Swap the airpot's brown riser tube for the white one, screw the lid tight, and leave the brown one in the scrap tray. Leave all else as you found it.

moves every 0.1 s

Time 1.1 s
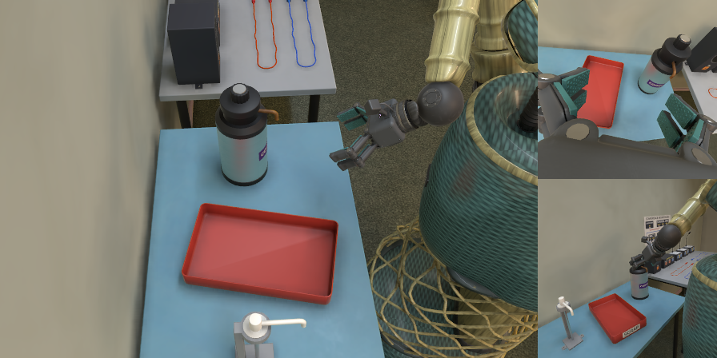C554 R539710431424564512520505598112e610613523

hold
B500500505
B500500518
R500500499 B500500535
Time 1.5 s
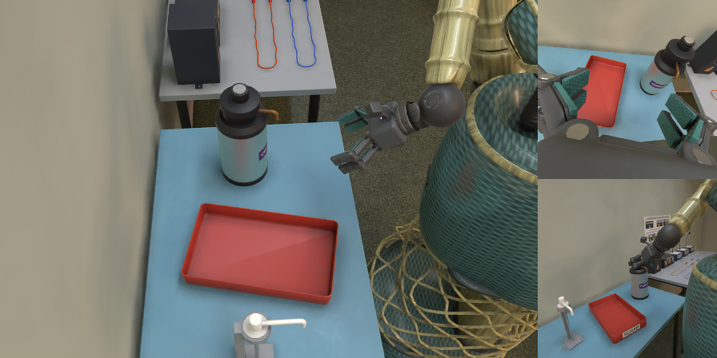C554 R539710427424564510517505598112e608613522

B500500551
R499500498 B500500561
B500500566
B500500566
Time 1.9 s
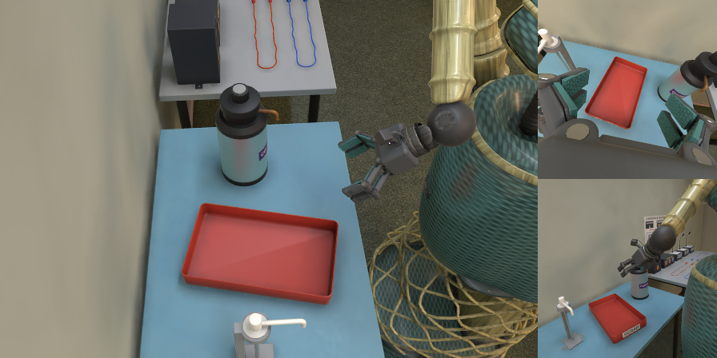C554 R542710406423564496499505600112e593613513

B500500559
B500500549
B500500534
R500500501 B500500517
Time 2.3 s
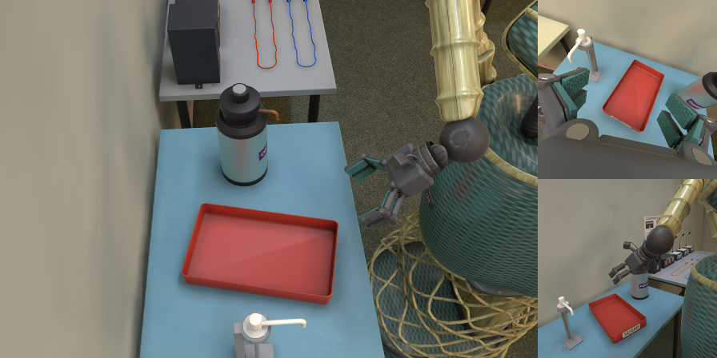C554 R546710392424564486486505599112e581612504

R500500502
hold
hold
R500500499
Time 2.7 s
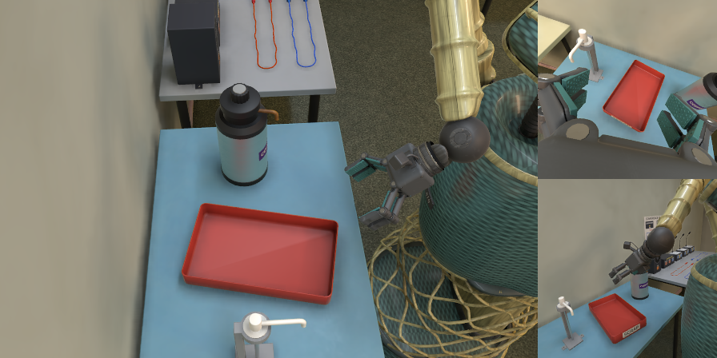C554 R546710393424564486486505599112e581613504

hold
hold
R495499507500500499473e485509512
R489498515499501498500e471518527
R480497527496503494500e471525546
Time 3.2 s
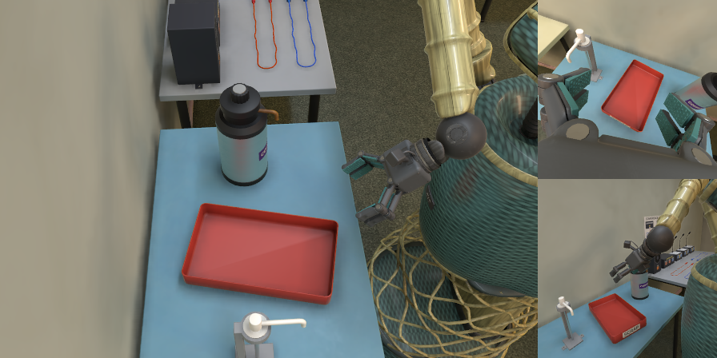C554 R544709396425565486486506599100e575616509

R474496535493505490500e479528560
R472494540492507486500
R471494541492508485500
R469494542493509484500
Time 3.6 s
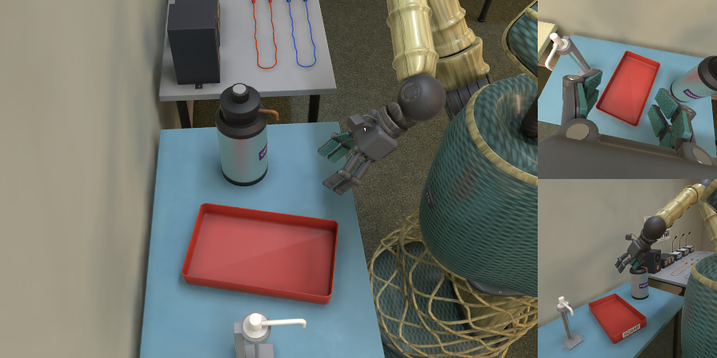C554 R532707412437576484498518598085e567629535

R470494543494510484500
R469494543495511485500e495533545
R469494543496511485500
R468494543498512485500
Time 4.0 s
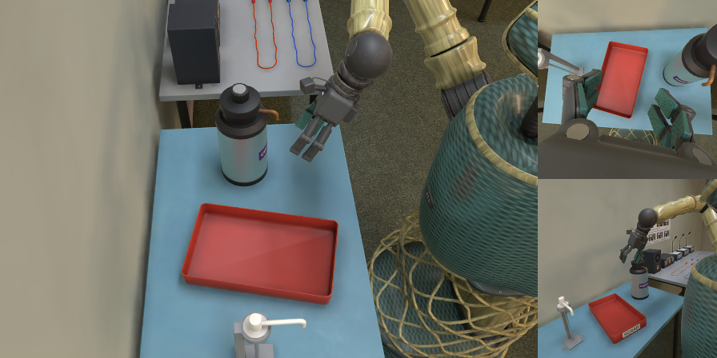C554 R518705431455588486518525595085e565644556

R469493544499512486500
R469493544500513489500
R467493545500513492500
R468493544501513492500e501513513
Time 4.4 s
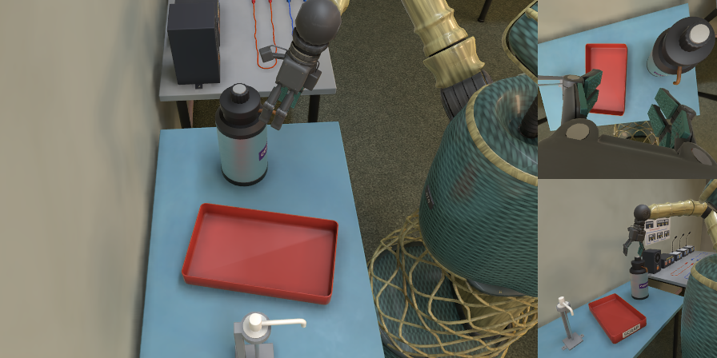C554 R504702450469595491539522589085e567652566

R469493542503513490500e497510507
R469493541503514488500e496504501
R470493540503513486500e498497496
R472493540503512486500
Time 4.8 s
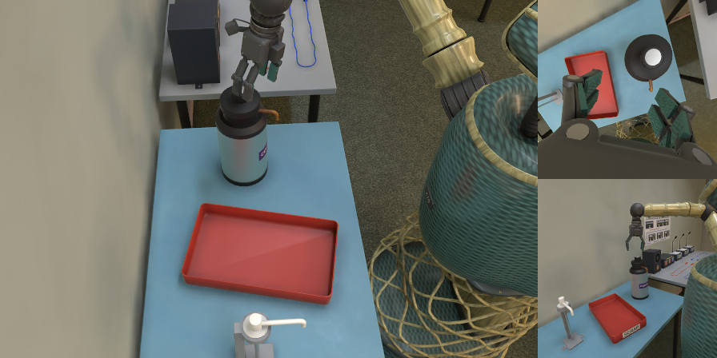C554 R490699469486599497558510580085e565655568

R473493537502511487500
R479495528502507492500
R486496518502503496500
R494497508
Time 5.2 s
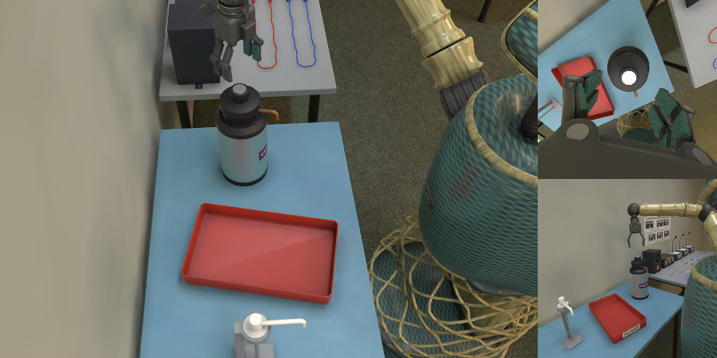C554 R481697482500600499568500574085e563656567

hold
R499500500
hold
R500499499
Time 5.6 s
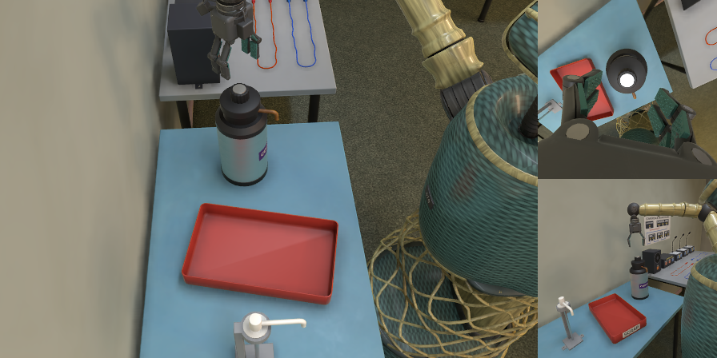C554 R480697483500600500568500574085e563656567

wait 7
R500500499
hold
hold
hold
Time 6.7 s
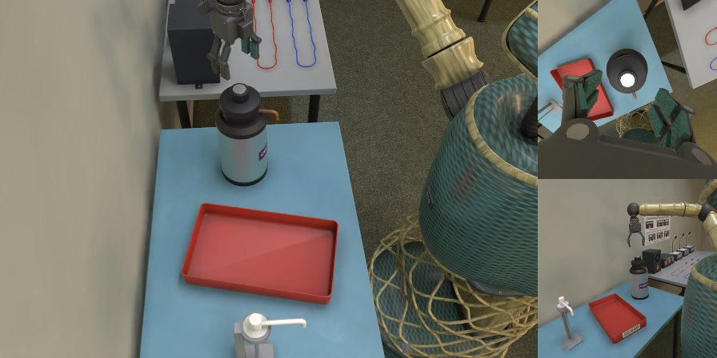C554 R480697482500600500568500574085e563656567

R501499499500511500500
R501499499500523500500
R500499499500533500500e506491496
R500500500501540500500
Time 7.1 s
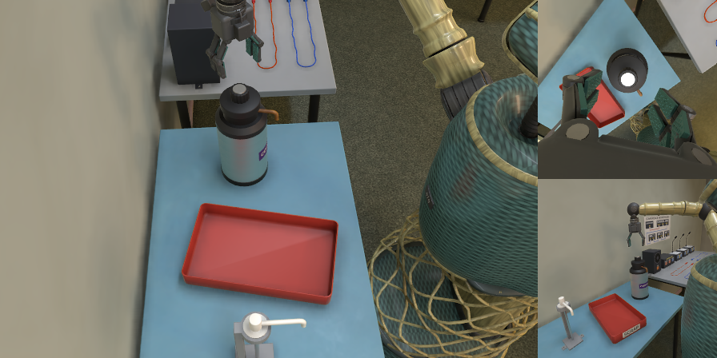C554 R481697482500600500586500551085e565653565

R500500500501544501500
R501499499501545501500
R501499499500544501500e509485492
R500500500500543500500
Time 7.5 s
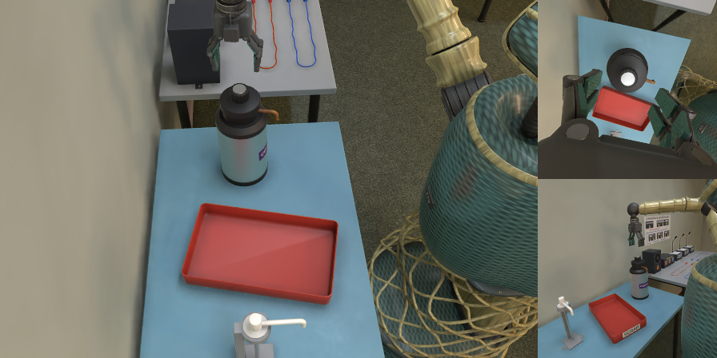C554 R481697482500600500599500487085e569646562

R500500501500540500500
R500500500501535500500
R501507499501524501500
R501517499501514501500
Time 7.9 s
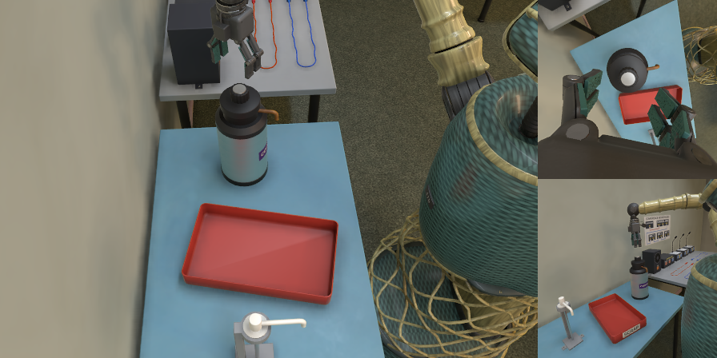C554 R481698482500600500581500441085e572641558

R501530500500512500500e510481483
R501538499500513500500e520460459
R503532498500512501500e520459453
R503522499500509501500e514471462
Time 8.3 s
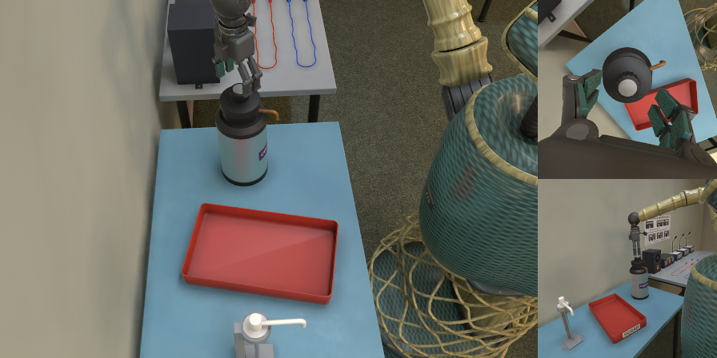C554 R481712481500600500568500427085e579628545

R501513502500506500500e507484478
R500507502e502494490
hold
hold
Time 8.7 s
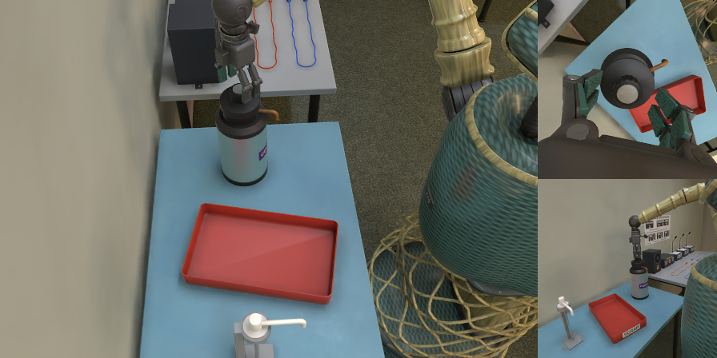C554 R481716482500600500564500423085e580624539

hold
hold
hold
R500506499500500501474
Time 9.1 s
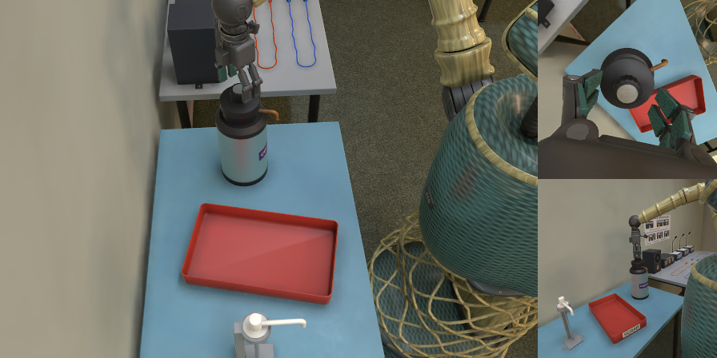C554 R481716482500600500564500424085e580624539

R500512499
R501514499e497499496
R501512499e497498494
R501507499
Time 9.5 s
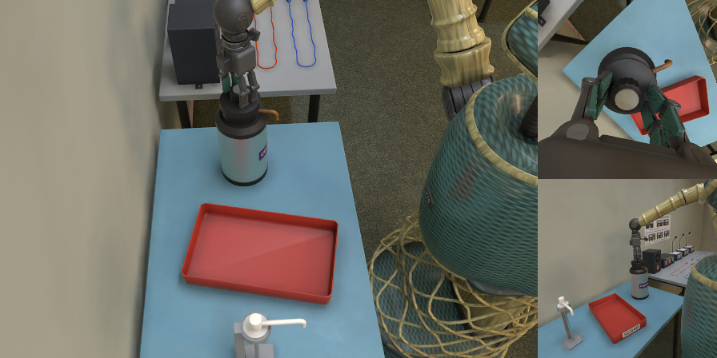C554 R481721482500600500564500424059e579624538

hold
hold
R500499500500500500460
R500499499500500500460
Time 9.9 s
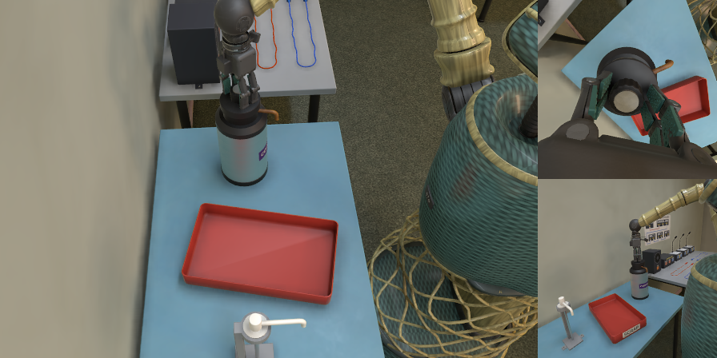C554 R481722482500600500564500424057e579624538

R500500500500500500460
R500500500500500500490
R500501500500500500490
R500509500500500500490
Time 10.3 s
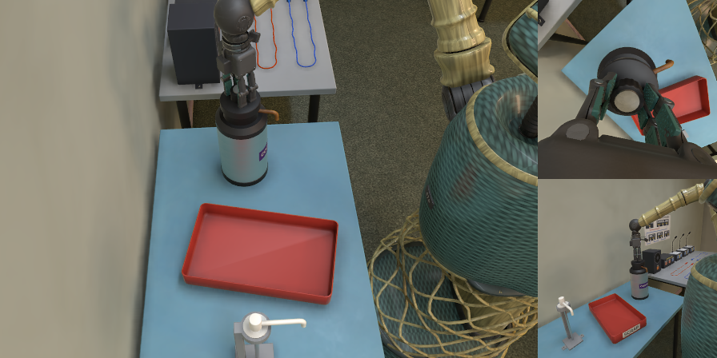C554 R481722482500600500564500423045e579624538

R499517500
R499518500
hold
hold
hold
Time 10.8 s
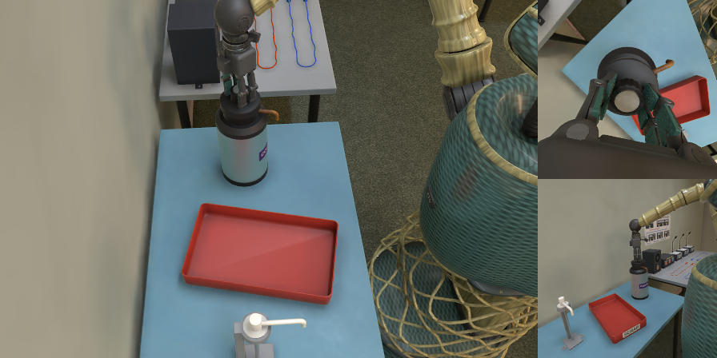C554 R481722482499600500564500423045e579624538

hold
R499518500500496499500
R499519500500490499500
R499519500500480499500
R499519500500472499500
